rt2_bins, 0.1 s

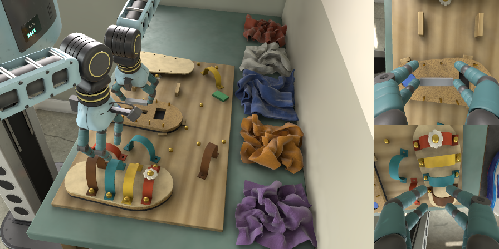R 346 -244 137, 0 0 -100, -11 -99 0, 30, tips 19 -23 131, 19 23 131, -19 24 131, -19 -24 131. L 347 21 74, 0 34 -94, 100 1 0, 58, tips 19 37 131, 19 -37 131, -19 -39 131, -19 39 131. Base. Camera 569 -697 663, -7 72 -69, 99 14 4

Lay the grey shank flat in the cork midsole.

0 128 128 128 128 128 128 186 128 128 128 128 128 128 128 128 128 128 128 128 128 128 125 128 128 128 121 128 128 128 128 128 128 128 128 128 128 128 128 128 128 128
